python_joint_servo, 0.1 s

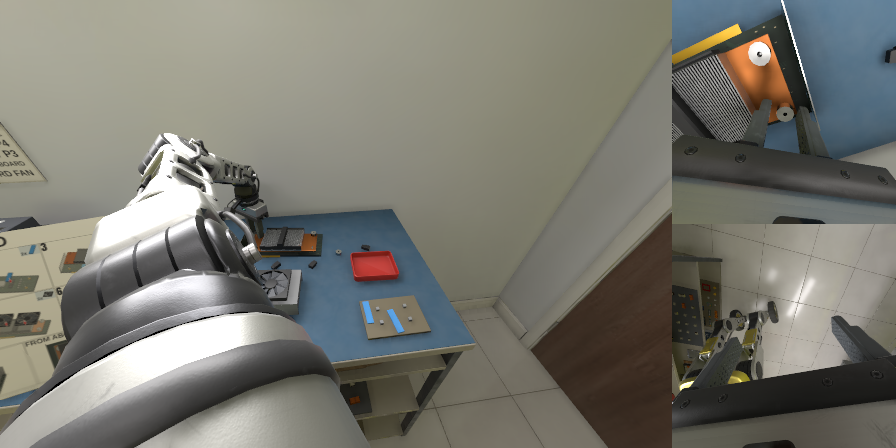R joints 51 87 -21 128 -72 115 -137, 280 -356 1143, 0 0 -100, 0 -100 0, 110. L joints 13 92 -59 45 -52 61 147, 189 744 883, 0 0 -100, -41 91 0, 31. Torso joints 470. Base. Head 57 36. Camera 87 74 1360, 44 68 -58, 84 -54 0
right.servo_j([0.894, 1.526, -0.366, 2.226, -1.252, 2.001, -2.389])
right.gripper.move(0.110)
left.servo_j([0.225, 1.608, -1.037, 0.783, -0.910, 1.067, 2.572])
left.gripper.move(0.031)
torso.move(0.470)
base.move(0.000, 0.000, 0.000)
head.move(1.000, 0.620)

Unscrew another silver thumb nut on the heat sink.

right.servo_j([0.894, 1.527, -0.366, 2.226, -1.251, 2.000, -2.389])
left.servo_j([0.224, 1.610, -1.043, 0.786, -0.904, 1.061, 2.056])
left.gripper.move(0.036)
head.move(0.997, 0.620)
